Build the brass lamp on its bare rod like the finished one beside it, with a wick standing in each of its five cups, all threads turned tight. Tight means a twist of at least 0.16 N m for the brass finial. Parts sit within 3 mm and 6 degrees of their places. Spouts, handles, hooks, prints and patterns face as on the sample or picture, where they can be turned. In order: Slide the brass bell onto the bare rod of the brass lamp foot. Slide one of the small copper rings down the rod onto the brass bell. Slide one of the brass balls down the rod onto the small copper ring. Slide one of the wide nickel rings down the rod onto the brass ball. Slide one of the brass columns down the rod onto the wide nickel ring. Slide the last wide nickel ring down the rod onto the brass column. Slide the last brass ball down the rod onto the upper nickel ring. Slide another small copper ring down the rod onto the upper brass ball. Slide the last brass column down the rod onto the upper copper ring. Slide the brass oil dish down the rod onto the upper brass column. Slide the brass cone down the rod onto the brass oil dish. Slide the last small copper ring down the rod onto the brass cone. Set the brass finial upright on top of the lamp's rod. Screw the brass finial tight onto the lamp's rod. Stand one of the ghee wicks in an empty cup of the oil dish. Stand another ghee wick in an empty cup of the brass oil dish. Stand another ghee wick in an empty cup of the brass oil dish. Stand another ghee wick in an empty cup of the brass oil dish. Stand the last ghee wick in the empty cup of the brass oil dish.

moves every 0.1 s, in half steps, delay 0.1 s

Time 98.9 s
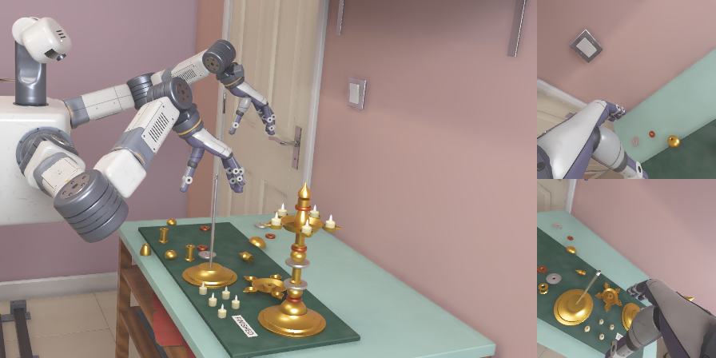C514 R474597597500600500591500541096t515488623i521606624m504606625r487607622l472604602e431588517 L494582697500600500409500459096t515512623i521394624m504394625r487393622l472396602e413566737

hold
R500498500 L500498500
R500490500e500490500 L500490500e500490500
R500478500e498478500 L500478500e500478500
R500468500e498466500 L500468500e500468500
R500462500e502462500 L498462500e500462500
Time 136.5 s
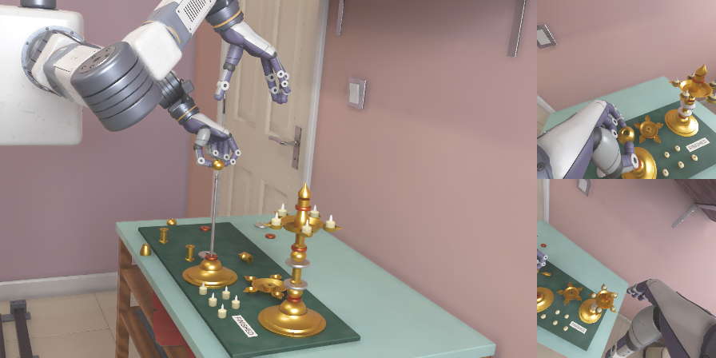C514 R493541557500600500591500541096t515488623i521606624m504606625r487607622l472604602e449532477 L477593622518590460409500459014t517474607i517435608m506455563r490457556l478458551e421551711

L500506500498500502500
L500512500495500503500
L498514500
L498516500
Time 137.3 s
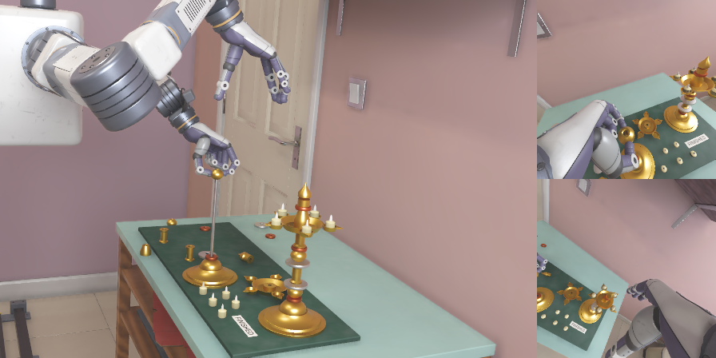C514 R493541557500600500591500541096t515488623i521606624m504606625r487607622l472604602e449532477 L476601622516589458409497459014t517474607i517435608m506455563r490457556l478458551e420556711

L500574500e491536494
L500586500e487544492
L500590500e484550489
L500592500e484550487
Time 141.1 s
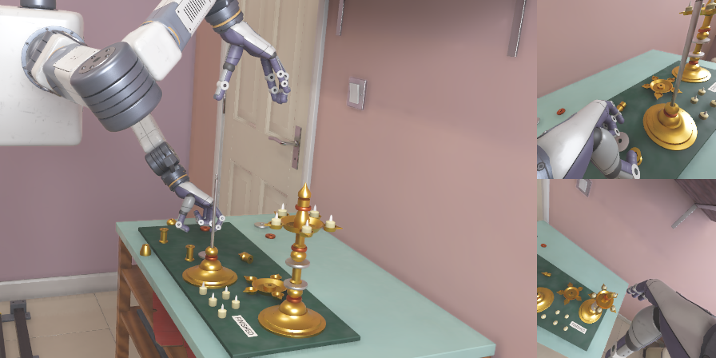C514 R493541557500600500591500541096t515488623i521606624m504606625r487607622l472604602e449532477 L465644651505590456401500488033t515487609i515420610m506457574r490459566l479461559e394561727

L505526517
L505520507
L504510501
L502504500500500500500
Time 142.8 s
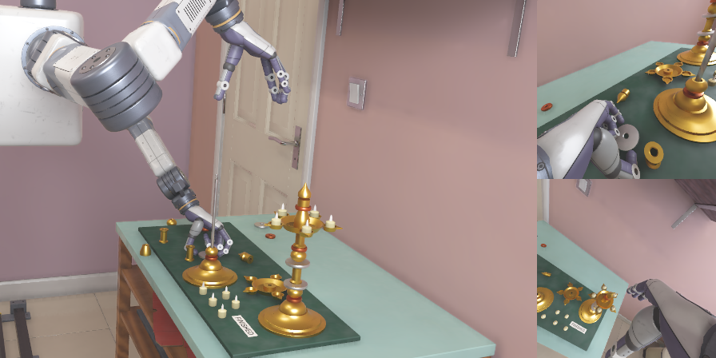C514 R493541557500600500591500541096t515488623i521606624m504606625r487607622l472604602e449532477 L471661656503590456400500492032t515486609i516421609m506457574r490459566l479461559e397570721

L500504500t501494499i501505499
Lt500500499i501505500
Lt500498499i500502499
Lt500494499i501505498m500500498r500500498l500500498
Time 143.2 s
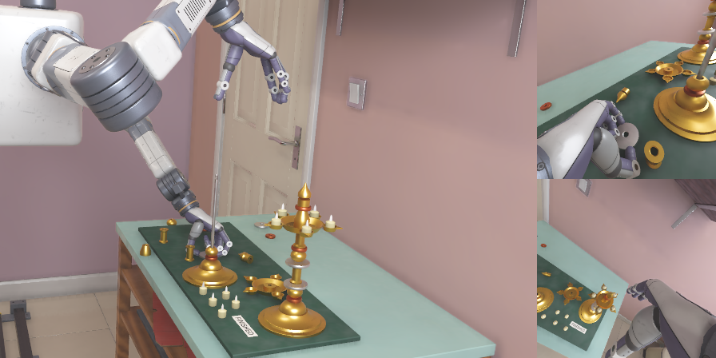C514 R493541557500600500591500541096t515488623i521606624m504606625r487607622l472604602e449532477 L472662656504590456400500492026t517482606i517426608m506457574r490459566l479461559e397571721

Lt500489498i501509497m500500497r500500497
Lt500489498i501510497m500500497l501500497
Lt500488498i501511497m500500497r500500497
Lt500488497m500500497r500500497l501499497
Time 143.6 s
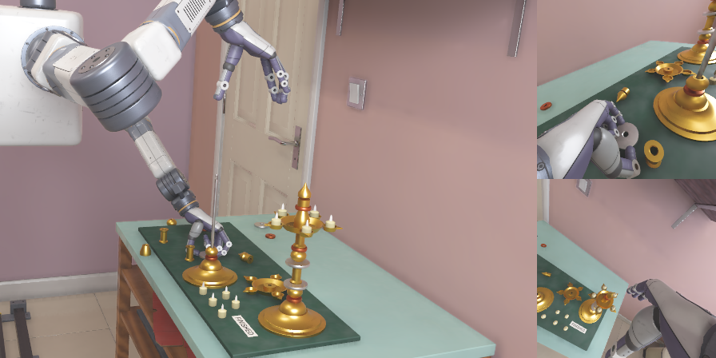C514 R493541557500600500591500541096t515488623i521606624m504606625r487607622l472604602e449532477 L471662656503590456400500492024t517481606i517426607m506457571r490459563l479461557e397571721

L502500500m500500497
L502490500m500500497r500500497l500500498
L500474500m500500497l500500498
L499456494m500500497r500499497l500500498
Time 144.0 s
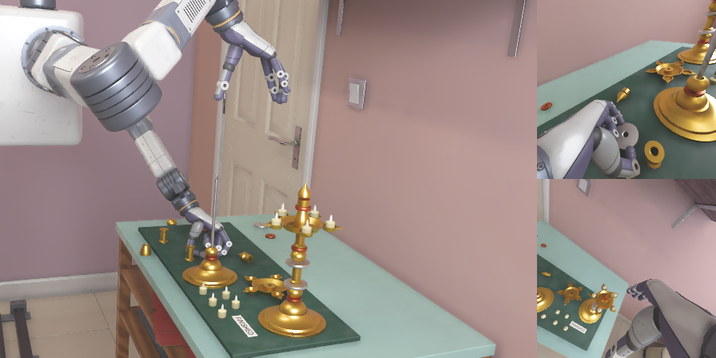C514 R493541557500600500591500541096t515488623i521606624m504606625r487607622l472604602e449532477 L471661656503590456400500492024t517481607i516426607m506457568r490460560l479460554e397570721

L496442487e512456514
L494424475m500499498r500499498l500499498
L492412464
L489404457m500499498r499499498
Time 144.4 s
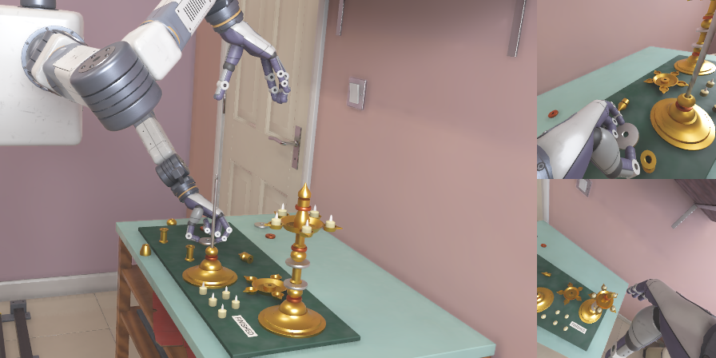C514 R493541557500600500591500541096t515488623i521606624m504606625r487607622l472604602e449532477 L471647652504590456400500492024t516481607i516426607m506456564r490459557l479460552e399559725

L489400457e519442507
L489402457e521438506
L490400455
L490400455
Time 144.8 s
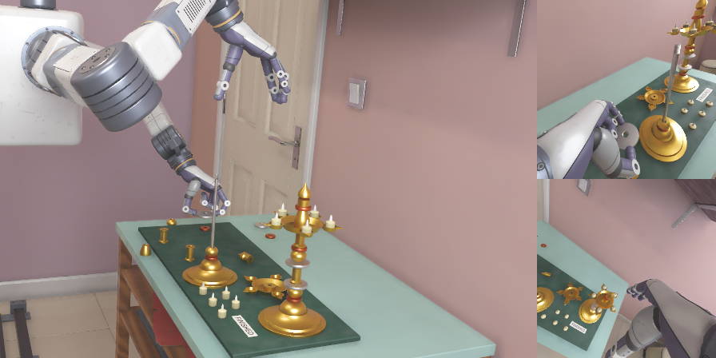C514 R493541557500600500591500541096t515488623i521606624m504606625r487607622l472604602e449532477 L469628644504590456400500492025t516481607i516426607m506455563r490458556l478459551e401550727

L492402456e523444494
L491402458e526440488
L493404458e529436487
L507422461e532444477
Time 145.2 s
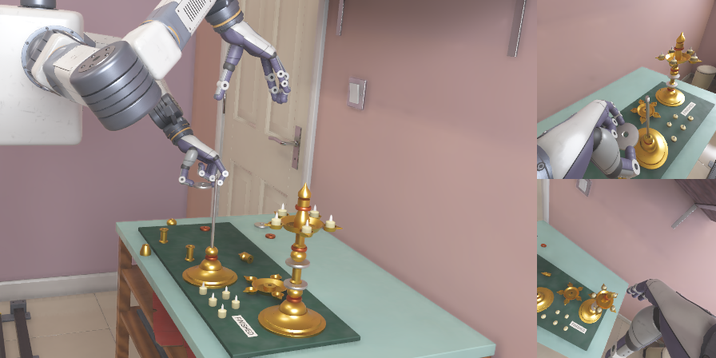C514 R493541557500600500591500541096t515488623i521606624m504606625r487607622l472604602e449532477 L466604634504590456400500492025t516481607i516426607m506455563r490458556l478459551e407534725

L525436462
L540458467
L548476470
L537496472
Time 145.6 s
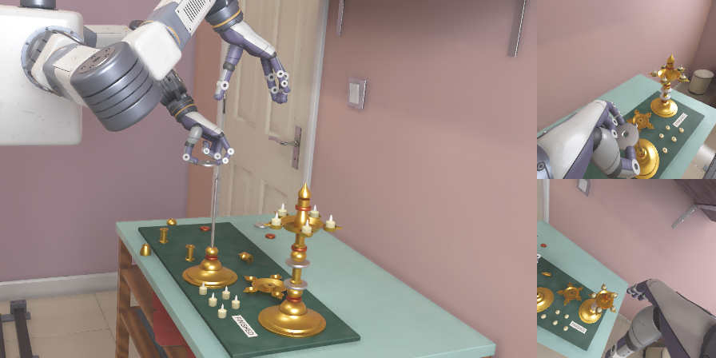C514 R493541557500600500591500541096t515488623i521606624m504606625r487607622l472604602e449532477 L471593627503590456400500492025t516481607i516426607m506455563r490458556l478459551e413528721

L520508477
L509510485
L503506494
hold
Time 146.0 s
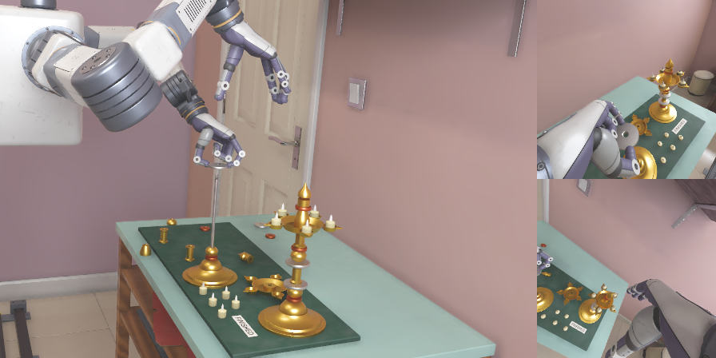C514 R493541557500600500591500541096t515488623i521606624m504606625r487607622l472604602e449532477 L477593622503590456400500492025t516481607i516426607m506455563r490458556l478459551e419529716

hold
hold
L498506498e502496498
L496514497
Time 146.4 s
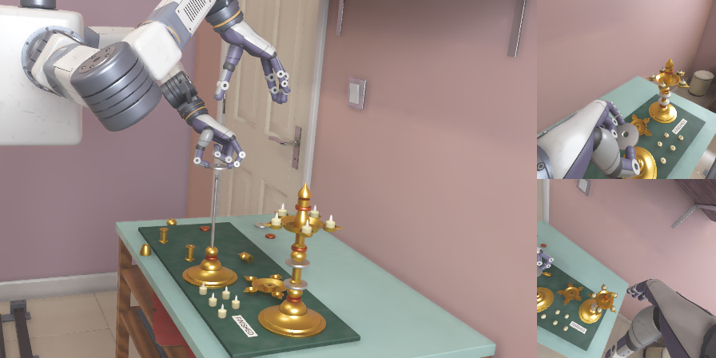C514 R493541557500600500591500541096t515488623i521606624m504606625r487607622l472604602e449532477 L477594622503590456400500492025t516481607i516426607m506455563r490458556l478459551e419529715

L496518497
L498520500
L500520500
L500526500
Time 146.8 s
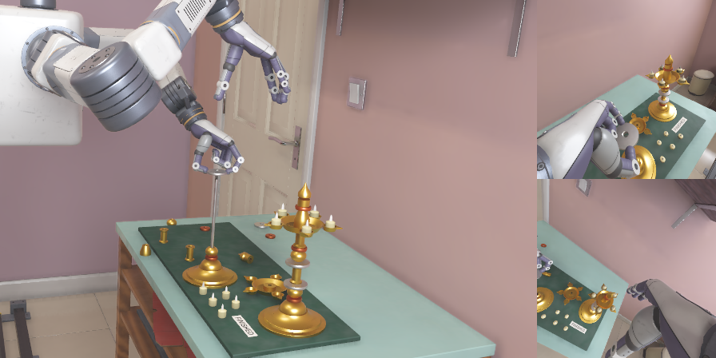C514 R493541557500600500591500541096t515488623i521606624m504606625r487607622l472604602e449532477 L476597621503590456400500492025t516481607i516426607m506455563r490458556l478459551e420531715

L500544500
L500564500e503546494
L500582500e504554491
L500592500
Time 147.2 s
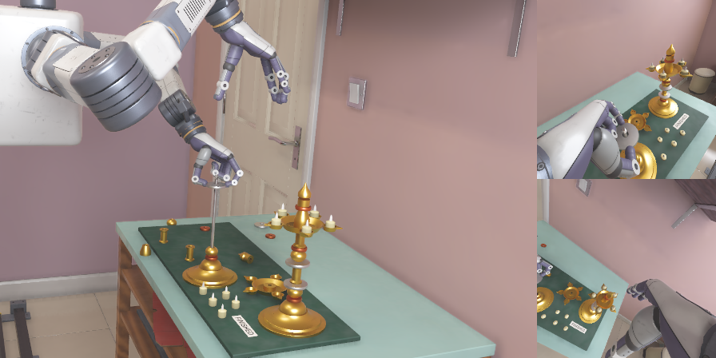C514 R493541557500600500591500541096t515488623i521606624m504606625r487607622l472604602e449532477 L476607622503590456400500492025t516481607i516426607m506455563r490458556l478459551e420539715

L500596500
L500596500
L498592500e493564484
L498582500
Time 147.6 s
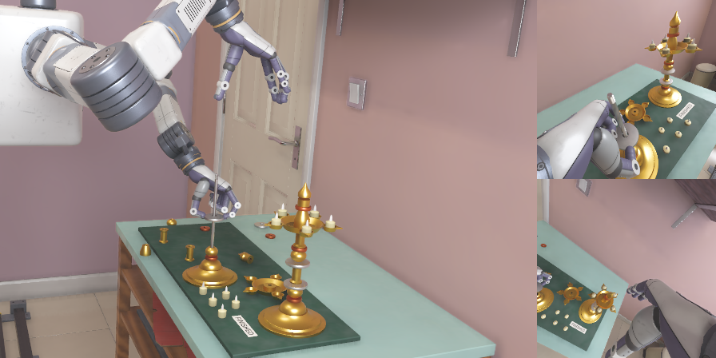C514 R493541557500600500591500541096t515488623i521606624m504606625r487607622l472604602e449532477 L476627622503590456400500492025t516481607i516426607m506455563r490458556l478459551e419554712

L500560500
L500538500
L500520500
L500510500t500491497i501508498r500499500l500499500
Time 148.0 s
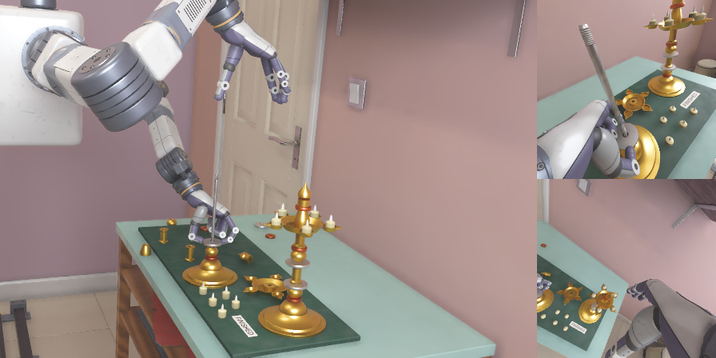C514 R493541557500600500591500541096t515488623i521606624m504606625r487607622l472604602e449532477 L476641621503590456400500492025t516481607i516426607m506455563r490458556l478459551e418564709

Lt500497499i500503499
Lt500501500i500499500r500501500l500501500
Lt499503501i499497500r500501500l500501500
Lt499506504i499495502
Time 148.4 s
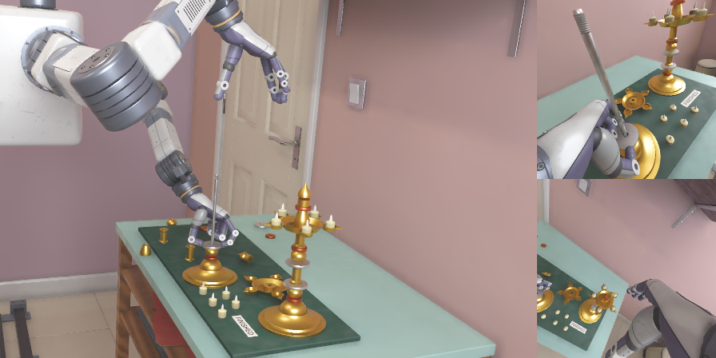C514 R493541557500600500591500541096t515488623i521606624m504606625r487607622l472604602e449532477 L476642621503590456400500492025t516481607i516425607m506455563r490458556l478459551e417565709

Lt498507505i499493505m500501505r500500503l501501503
Lt499505503i499495504m500502507r500501504
Lt500502501i500498502m500501509r500501507l501501506
Lt500500499i500501500m500500506
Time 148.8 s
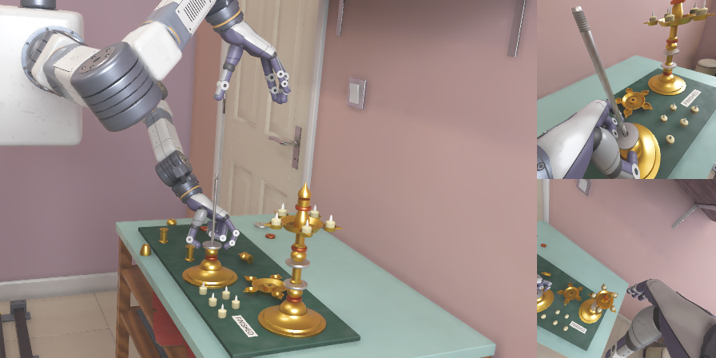C514 R493541557500600500591500541096t515488623i521606624m504606625r487607622l472604602e449532477 L476642621503590456400500492035t515488611i515418612m506457567r490459559l478460553e417565709

Lm500499504r500500504l500501503
Lm500499503r500500502l500500502
Lr500500502
Lr500500502l501500502
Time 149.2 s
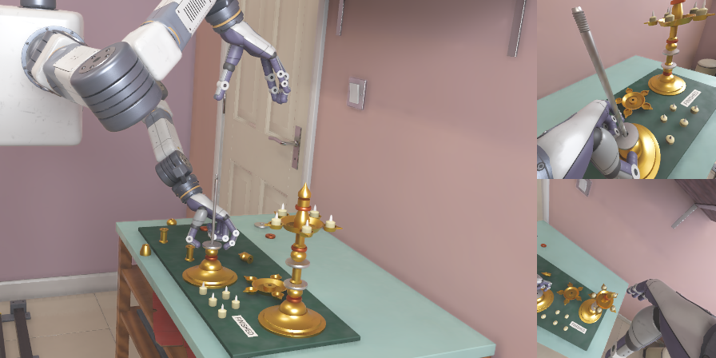C514 R493541557500600500591500541096t515488623i521606624m504606625r487607622l472604602e449532477 L476642621503590456400500492035t515488610i515419612m506456574r490460565l478461558e417565709

L500498502
L500492512
L500484524
L495474542e487464530
L489470553t501495496i501506496
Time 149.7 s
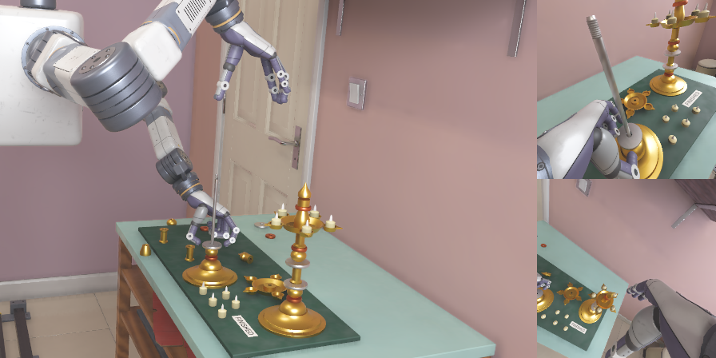C514 R493541557500600500591500541096t515488623i521606624m504606625r487607622l472604602e449532477 L476641624504590456400500492035t515488610i515419612m506456574r490460566l479461560e416563711

L474476556t501493499i500502500
L454490555t501489499i501510498m500500498r500500498l500499498
L433502555t501497498i501502498m500501500r500501500l500499500
L421512555i501506497r500500501e423500547
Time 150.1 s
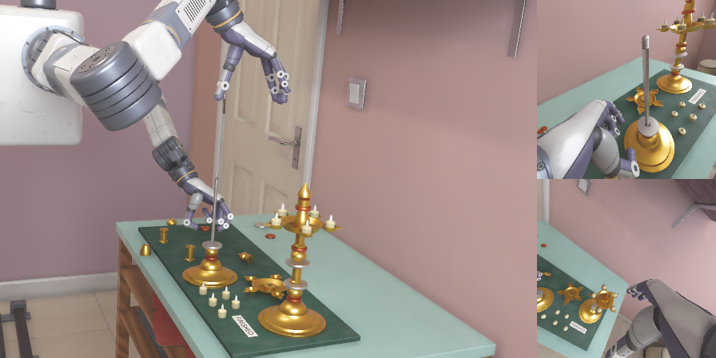C514 R493541557500600500591500541096t515488623i521606624m504606625r487607622l472604602e449532476 L468636637504590456400500492024t516479609i516426610m506456574r490460565l479461559e404557723

L428518548m500500501r500500501l500500501
L447518537t500498500
L471524523t500497500
L494528513t500498500i500503499
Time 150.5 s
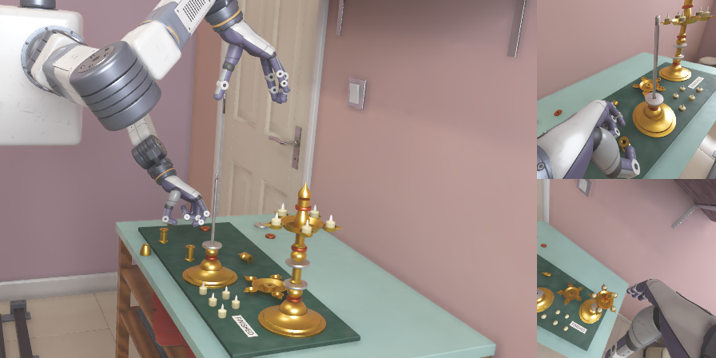C514 R492541557500600500591500541096t515488623i521606624m504606625r487607622l472604602e449532477 L455639646504590456400500492022t516480606i517429608m506457574r490460566l479460559e392558729

L503520505t501491497i502511496m500500497r500500497l500500498
L504510501t500498499i500503499m500500499r500500499l500501500
Lt500500501i499497501m500500501r500500501
Lm500500502r500500502
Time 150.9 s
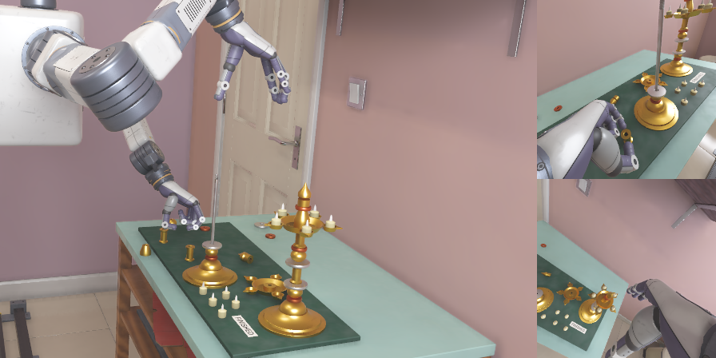C514 R493541557500600500591500541096t515488623i521606624m504606625r487607622l472604602e449532477 L455643647503590456400500492012t517473605i518436605m506456572r490460564l478461558e390560729

Lt500502501
hold
L502502500
L506508501
